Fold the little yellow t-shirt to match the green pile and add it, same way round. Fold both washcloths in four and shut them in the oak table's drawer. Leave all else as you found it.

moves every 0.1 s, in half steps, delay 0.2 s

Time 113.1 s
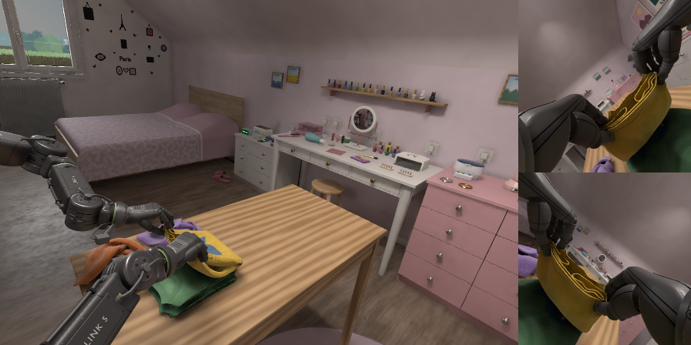C522 R474609381527582551538442572001t516534605i518550606m504545607r489539602l476540592e437589269 L451609405551582527428558462002t513468605i517452607m504453606r489461603l476460591e355572434

R478534481509500495500 L478534481506500490500
R478538481509500495500 L478536481506500490500e478546479
R478538481511500495500 L477538483506500490500e470554475
R479538483511500493500 L477538483506500490500e465560470
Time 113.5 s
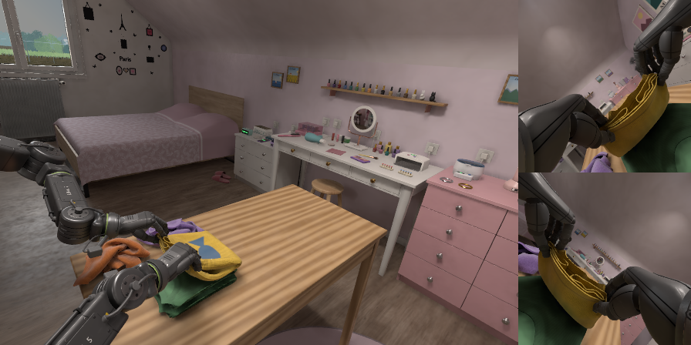C522 R471614379529579555537438569001t516534605i518550606m504545607r489539602l476540592e431594267 L448614402554579529430562463002t513467605i517452607m504453606r489461603l476460591e354576433

R479538483511500493500 L479538485506500490500e466556468
R481538484509500495500 L481536484506500490500e466554468
R483536484509500495500 L484536486506500490500e468550467
R486534485509500495500 L484536486504500491500e471544469
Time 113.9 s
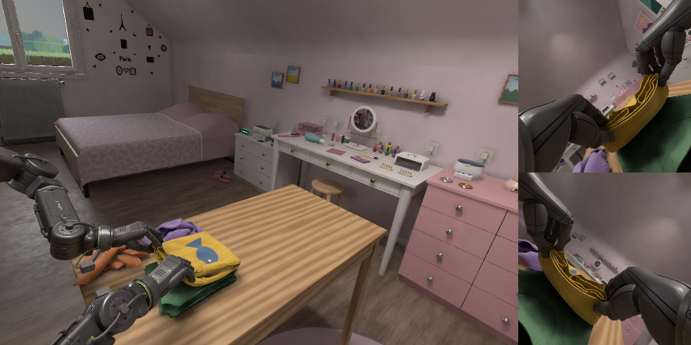C522 R468620377531574559535433566001t516534605i518550606m504545607r489539602l476540592e424599264 L445620400558575531434566465002t513467605i517452607m504453606r489461603l476460591e349585429

R486532487507500496500 L486532487504500491500e476538471
R487528489507500496500 L487528489504500493500e481530474
R490522492 L489522490504500493500e484526478
R492516494 L492514494
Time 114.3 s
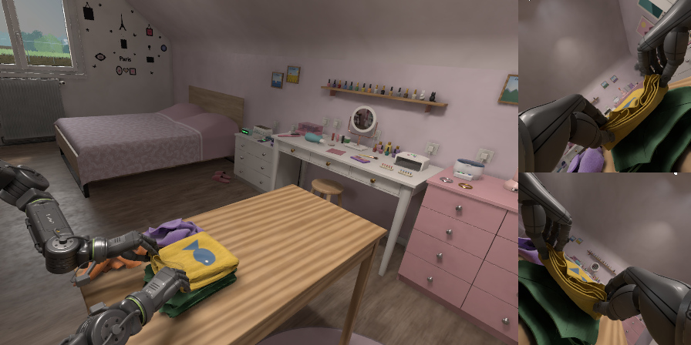C522 R466625374533571562533430563001t516534605i518550606m504545607r489539602l476540592e416604264 L443626398562571533437570467002t513467605i517452607m504453606r489461603l476460591e344592424

hold
hold
hold
hold
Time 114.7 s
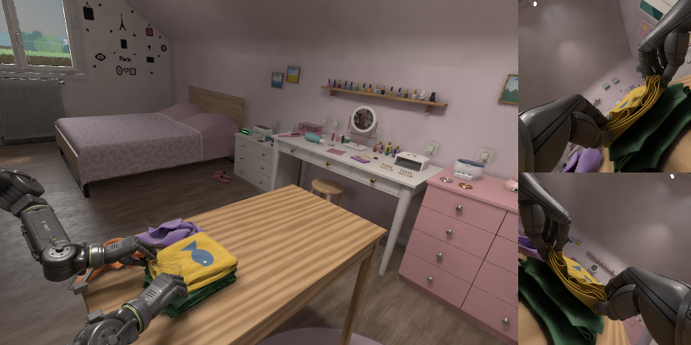C522 R465628374533570563533428562001t516534605i518550606m504545607r489539602l476540592e412606264 L442628397564569534439572468002t513467605i517452607m504453606r489461603l476460591e342595421

hold
hold
R498498501
R499496502
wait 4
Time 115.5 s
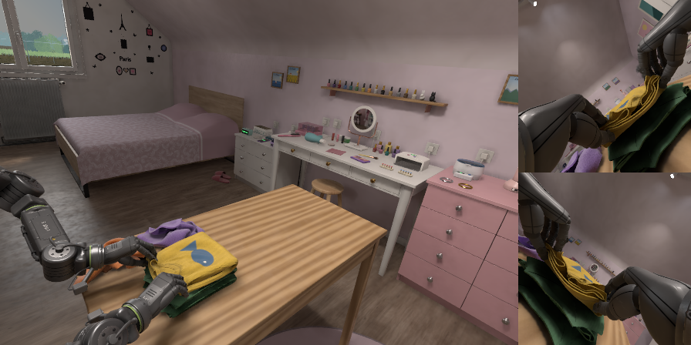C522 R465628374533570563533428562001t516534605i518550606m504545607r489539602l476540592e412606264 L442628397564569534439572468002t513467605i517452607m504453606r489461603l476460591e342596421

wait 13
Rt498513495i499491497m500496497r500504501l499504500 L498500501t501486494i500510496m500504497r500498500l499496501
R498500499t497499499i500501499m500506499r499512501l498512501 Lt500500498i501498499m500495499r500489500l498489502
Rt497487499i500509499m500513499r500519501l499522501 Lt500512499i501489499m500490499r500480500l500481501
Rt497484499i500510499m500511499r500518500l500517500 Lt499515500i500489499m500488500r500482500
Rt498483499i500510499m500513498 Lt499516500i500487498m500490500r501489499
Rt499492500i500504500m500506499r500506499l502505499 Lt500508500i500494499m500495500r501494499l501494499
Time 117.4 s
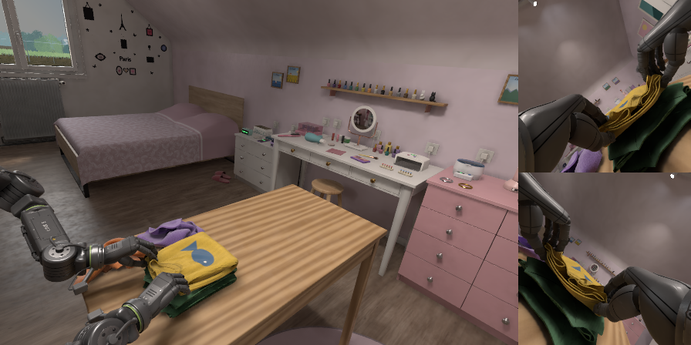C522 R465628374533570563533428562008t514531605i518553606m503550606r489549603l475550593e412606264 L442628397564569534439572468008t513470604i518449606m503448605r489452603l475450593e342596421

R500500500t499494501 Lt500507500i500498500l501496499
Rt499495501l501502499 Lt500506501r500498500
hold
L498502499t499506501
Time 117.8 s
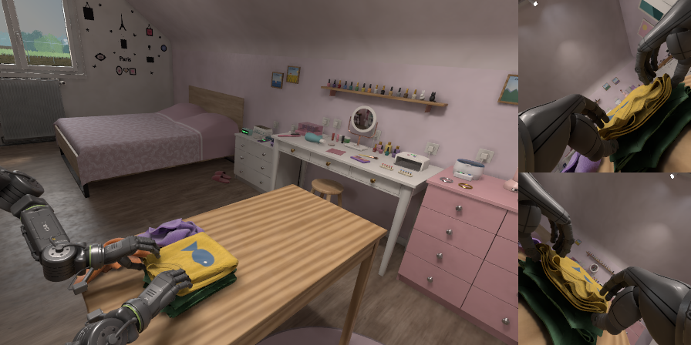C522 R465628374533570563533428562029t513520604i518561605m503561605r489561602l477562592e412606264 L441628397564569534439572468029t513480604i518438605m503439605r490440602l477439592e342596421

R498502499
Rt499496501
R497500497 L497500497499500502500
R495500495498500501500 L495500495
R492500494496500501500 L492500494497500505500
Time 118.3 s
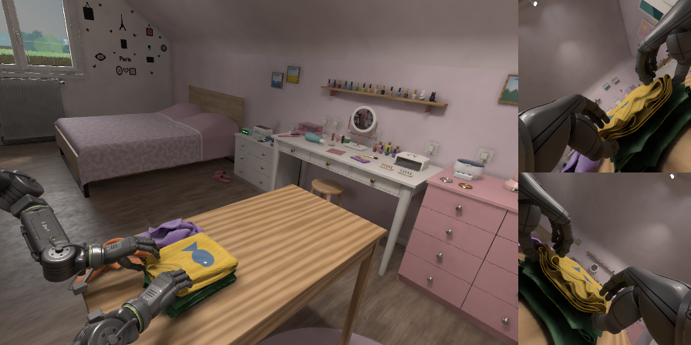C522 R465628374533570563533428562030t513519604i518561605m503561605r489561602l477563591e412606264 L441628397564569534439572468030t513481604i518439606m503439605r490439602l477438592e342596421

R489500490t500495500 L489500490497500505500e490508494
R486498487496500501500 L486500487497500505500e485512490
R486498485495500503500 L484500486497500505500t500506501e482516486
R485498483t500494501 L483500484497500505500e482516486
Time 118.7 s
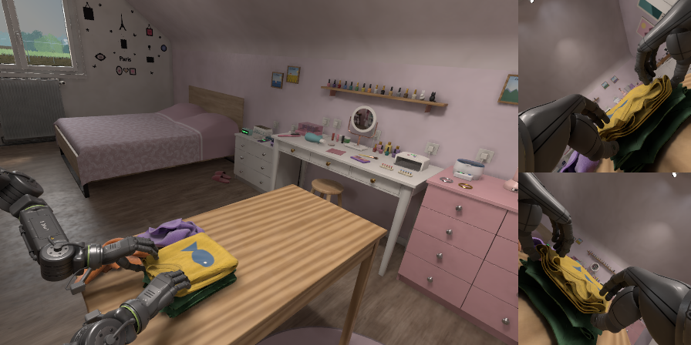C522 R464628373533571562533430563029t512519604i518561605m503561605r489561602l477563591e413605263 L440628396562571533437570467030t512481604i518439606m503439605r490439602l477438592e341596421

R483500482495500503500t500495501 L483498482497500505500e482516486
R483500482495500503500 L483500482498500507500t500506500e482514486
R483498482493500504500t500499500 L483496484498500507500t500498500e482514486
R483496482491500505500t500503499 L481496482496500507500t500496499e482512486
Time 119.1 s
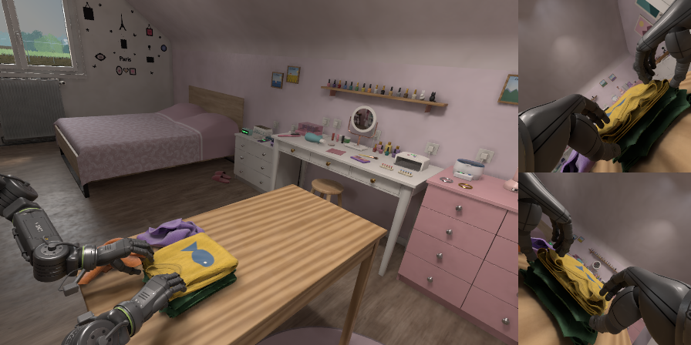C522 R461628370532573560535432565034t512514605i518561605m503561605r489561602l477563591e413605260 L438628394560574532435568466034t512486605i518439606m503439605r490439602l477438592e338598419

R480494480489500505500t500504499 L478496481494500510500e482512486
R480494480487500506500 L478494479492500510500t500497500e484512486
R480492479487500506500 L478494479493500512500e484512486
R480492480487500506500 L480492480493500512500t500499500e486512485
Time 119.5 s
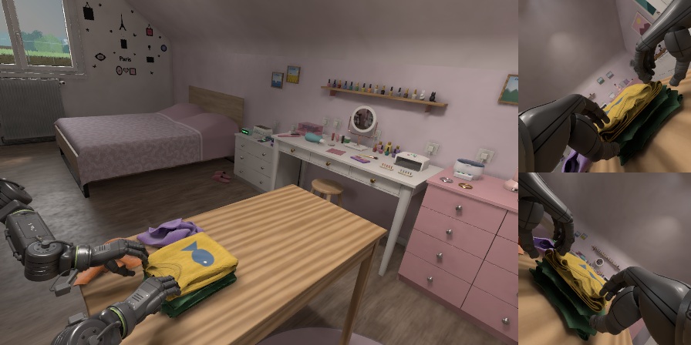C522 R459628367530577556536436568032t512517604i518561605m503561605r489561602l477563591e413603257 L435628391556577530432564464031t512483604i518439606m503439605r490439602l477438592e335600417

R483490482488500508500 L481492484493500512500e488512485
R486490487488500508500 L485490490493500512500e491510488
R492488492488498508500 L490488494493500514500e493508489
R495486497486498508500e545468498 L493486498492500517500e498506492
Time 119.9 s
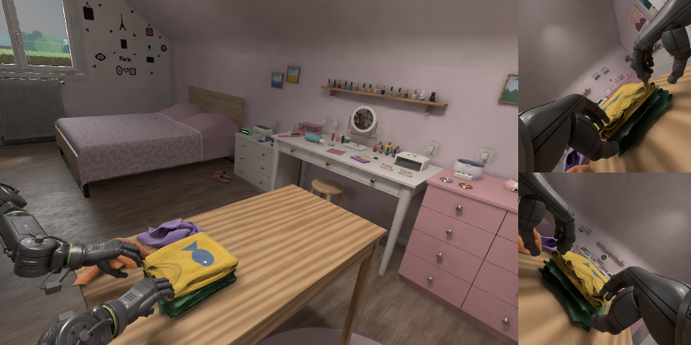C522 R456627364527582551539442572031t512517604i518561605m503561605r489561602l477563591e416600253 L432627388551582527428557462030t513482604i518439606m503439605r490439602l477438592e333602415

R500482500482498509500 L496482501492502517500e502504493
R502478499480498510500 L497478503491502519500e505502497
R504472499480498510500 L497472503491502519500e510502497
R504468499480498510500 L499468504491502519500e514500496
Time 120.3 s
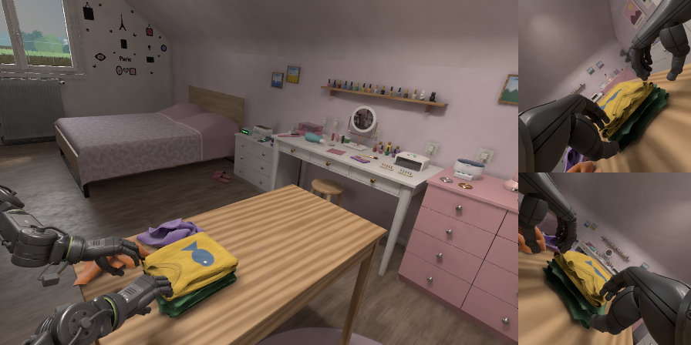C522 R455625363523587544541450577031t512517604i518561605m503561605r489561602l477563591e422596252 L431625387544587523423549460030t513482604i518439606m503439605r490439602l477438592e332603413

R505464497480498510500 L499464504491502519500e517500495
R505460497480496510500 L499460504489502520500e518504489
R509458495480496510500 L501456502489504520500e513526449
R509454495480496510500 L506450500490504517500e507562364
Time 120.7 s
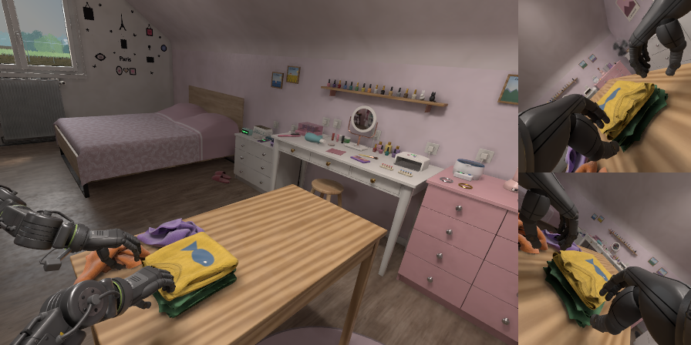C522 R456621363518592534542461582031t512517604i518561605m503561605r489561602l477563591e430590254 L430621388534592518418539458030t513482604i518439606m503439605r490439602l477438592e334603413

R511452495480498510500 L505450503490504517500e512578267
R507462496486498508500 L498466509493500514500e513560273
L490486511497498511500e511530342
Le507508426
